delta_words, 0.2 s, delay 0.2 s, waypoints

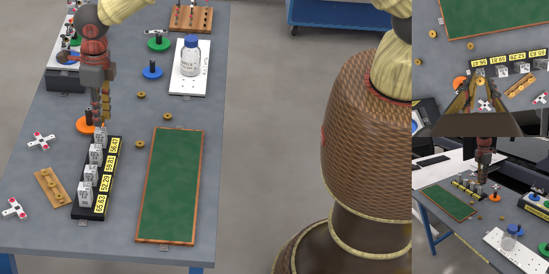R -220 1114 1325, 0 100 1, -18 1 -98, 21. Camera 1231, 3 66 75, 100 -4 0

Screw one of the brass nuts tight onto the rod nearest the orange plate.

R left 1 down 2 near 3 tipaway 0 close 9
